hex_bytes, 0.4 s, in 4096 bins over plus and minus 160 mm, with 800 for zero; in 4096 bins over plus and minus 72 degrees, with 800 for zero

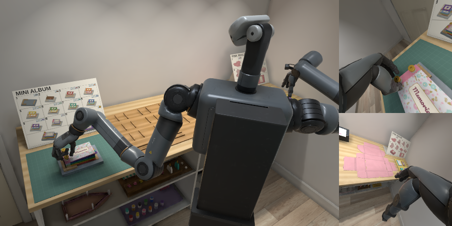R 654 509 1123, 0 100 0, 22 0 98, 96, tips 17 -13 122, 29 106 123, 6 107 125, -18 107 121. L -418 759 819, 0 100 1, 88 0 47, 25, tips 17 -26 123, 25 -67 125, 6 -67 125, -13 -40 66. Base. Camera 847, 4 52 85, 100 -7 0

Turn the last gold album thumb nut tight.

8008008008008008000008008008008008008008008008008008008007F17FC7FC7F97FF341BEA800800800800800800800800800800800800800800800
